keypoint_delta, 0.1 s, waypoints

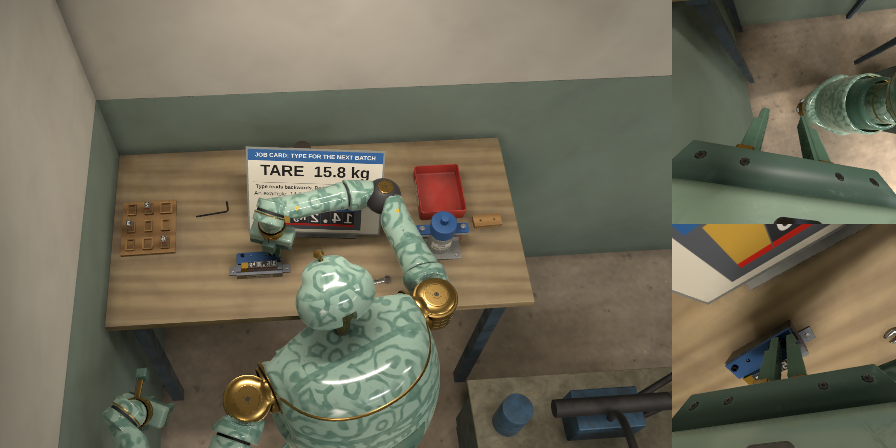R -126 1787 930, 0 100 0, 97 0 -24, 9. L -386 1796 515, 18 90 40, 94 -3 -34, 41. Base. Camera 1841, 2 87 50, 100 -2 0

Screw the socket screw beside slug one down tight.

R500500500513501507487501494 L500500500500500500500500501 B500500500
